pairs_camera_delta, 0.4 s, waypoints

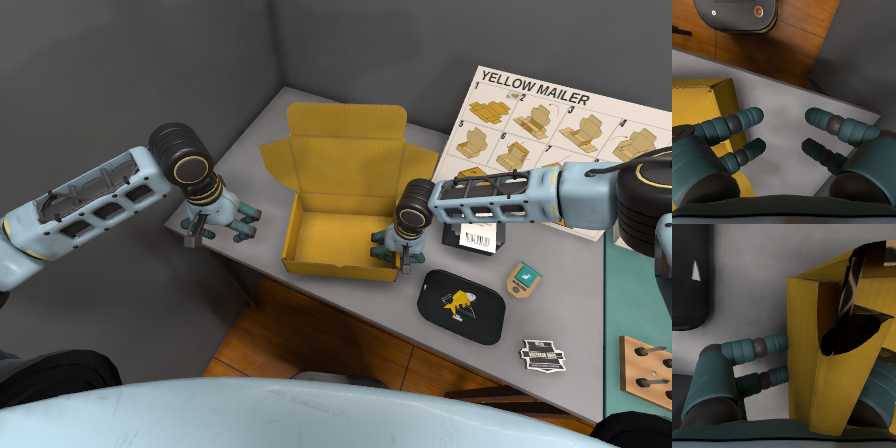R 145 78 723, 0 51 86, -99 -11 6, 3, tips 19 -1 106, 19 18 107, -19 18 108, -19 -1 106. L -214 17 608, 0 51 86, -99 -11 6, 36, tips 19 26 110, 19 -26 110, -19 -26 111, -19 26 111. Base. Head 6 59. Camera 1467, 0 -51 -86

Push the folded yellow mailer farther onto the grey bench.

R: position x=+1 y=+6 z=+10 rotation rx=-0.1 ry=+0.7 rz=-0.2 grip=-3 thumb thumb_x=+0 thumb_y=+7 thumb_z=-6 index index_x=+0 index_y=-15 index_z=-11 middle middle_x=+0 middle_y=-16 middle_z=-13 ring ring_x=+0 ring_y=+11 ring_z=-11 | L: position x=+0 y=+0 z=+0 grip=+1 thumb thumb_x=+0 thumb_y=+2 thumb_z=+0 index index_x=+0 index_y=+0 index_z=+0 middle middle_x=+0 middle_y=+0 middle_z=+1 ring ring_x=+0 ring_y=+1 ring_z=+0 | head pan=+0.2 tilt=-0.1
